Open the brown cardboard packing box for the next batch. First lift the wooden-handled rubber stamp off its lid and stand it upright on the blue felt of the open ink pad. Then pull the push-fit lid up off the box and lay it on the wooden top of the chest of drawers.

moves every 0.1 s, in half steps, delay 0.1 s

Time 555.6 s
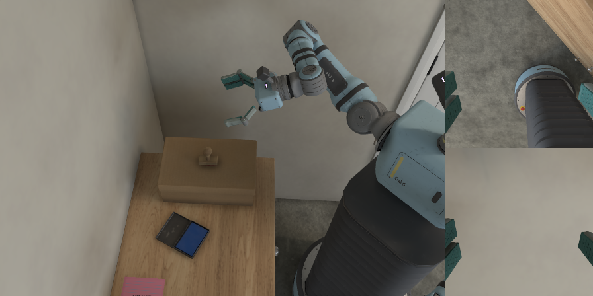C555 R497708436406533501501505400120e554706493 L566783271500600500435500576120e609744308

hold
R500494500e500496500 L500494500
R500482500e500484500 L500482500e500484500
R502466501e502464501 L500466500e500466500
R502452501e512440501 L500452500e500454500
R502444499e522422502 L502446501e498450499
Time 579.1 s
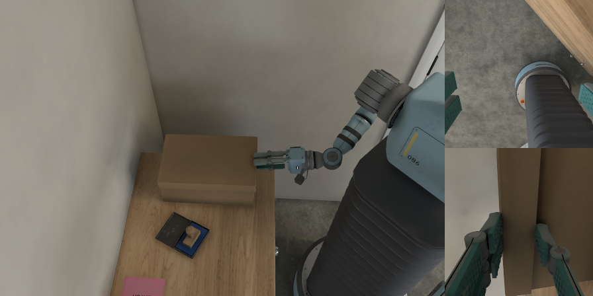C555 R526794445402518508518598499035e620755477 L566758271500600500435500576120e609719308

hold
hold
R500482500
R500464500
R500460500
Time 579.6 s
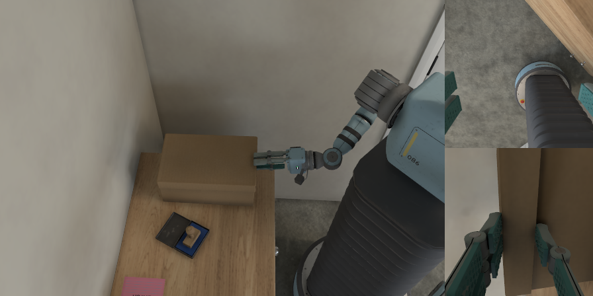C555 R526793445402518508518598498035e620754478 L566758271500600500435500576120e609719308

R501464498501498502500
R509476484501490502500
R517486467499480504500
R526492451499470504500
R530492442499462502500
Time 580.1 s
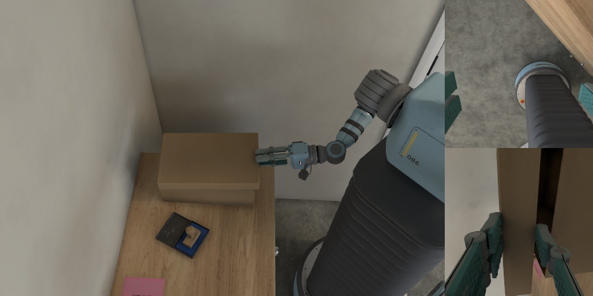C555 R527785442402517501517599500035e621751481 L565758271500600500435500576120e609719308

R534492437500460500500
R534494435500458500500
R534496435498458501500
R532498436498458501500
R534502435500458500500
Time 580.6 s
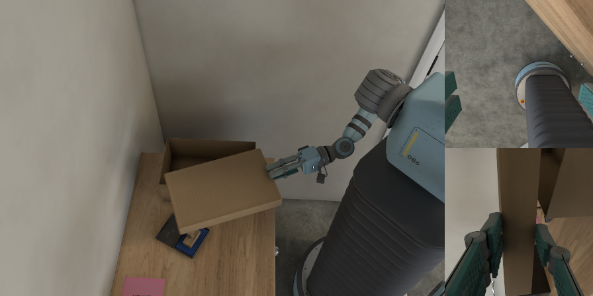C555 R535784427405517472516599505035e626746483 L566758271500600500435500576120e609719308

R534506435500458500500
R536512435500458500500
R533524440500460500500
R523552461500472500500
R514578479501484498500
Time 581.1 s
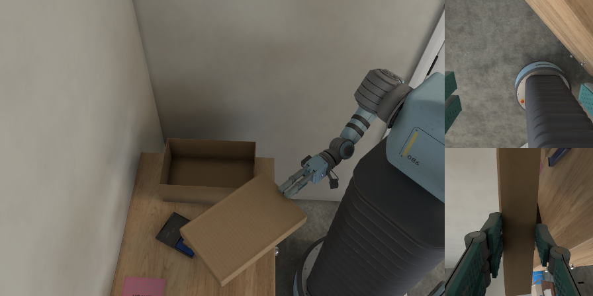C555 R544786409423515438512599510035e624747483 L566758271500600500435500576120e609719308

R506594491501492496500
R503598497
R502596499
R502584499
R500566500
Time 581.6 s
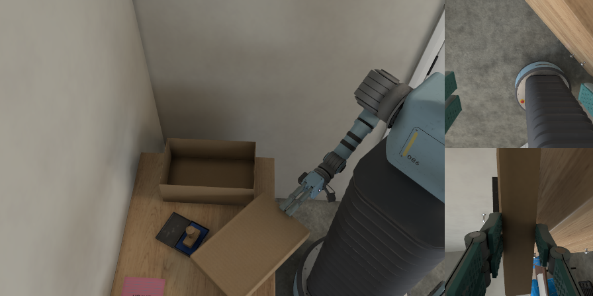C555 R546808407428515433511599510035e621757473 L566758271500600500435500576120e609719308

R500550500
R500534500
R500522500
hold
hold
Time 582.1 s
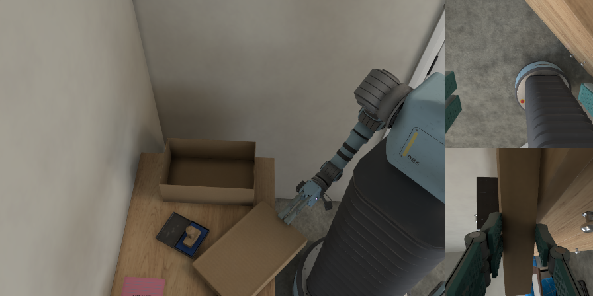C555 R546820406428516433512599511035e617763467 L566758271500600500435500576120e609719308

hold
R500500500500500500521
hold
hold
hold
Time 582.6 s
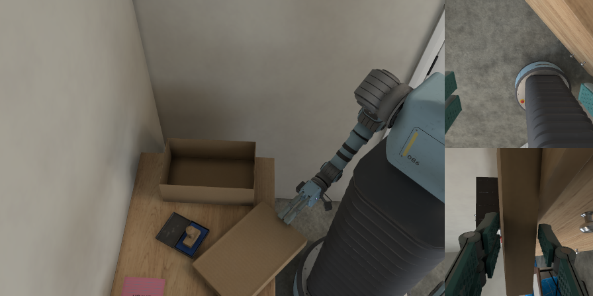C555 R546820406428516433512599511050e616763466 L566758271500600500435500576120e609719308

R505500503500500500514
R521494520
R540482538
R551460549
R556444553
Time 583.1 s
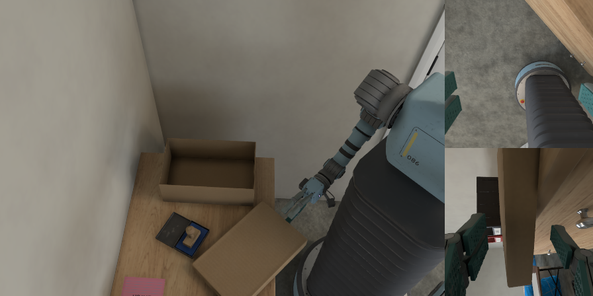C555 R550819410428517433512599511070e619760469 L565758271500600500435500576120e609719308

R548444544
R535454532498500501500
R516474517
R505488505
R500498500
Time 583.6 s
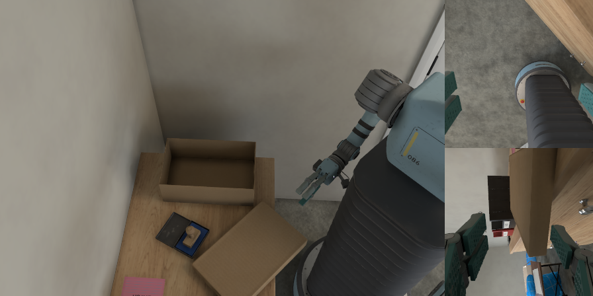C555 R560808420428517433513599511070e627748480 L566758271500600500435500576120e609719308

hold
hold
hold
hold
hold
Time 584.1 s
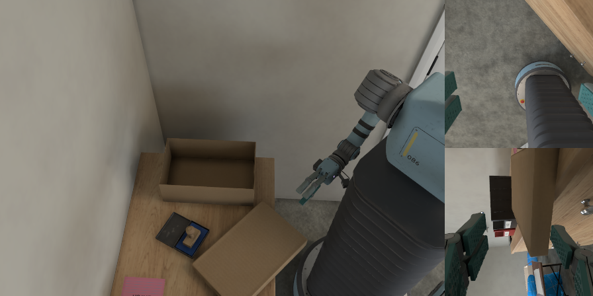C555 R560807420428516433512599511070e628748480 L566758271500600500435500576120e609719308

hold
hold
hold
hold
hold
